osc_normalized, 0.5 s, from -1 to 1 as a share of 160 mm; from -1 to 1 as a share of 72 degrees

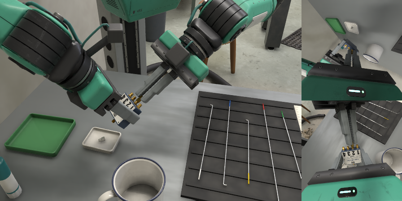R 535 -397 110, 10 56 -82, 98 -17 0, 54. L 548 -359 134, -14 -81 -57, 90 14 -42, 5. Camera 881 -590 447, -62 46 -63, 61 80 -2

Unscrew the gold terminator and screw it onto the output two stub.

[0.000, 0.000, 0.000, 0.000, 0.000, 0.000, 0.20, 0.001, 0.000, 0.002, -0.118, -0.649, -0.449, 1.00]
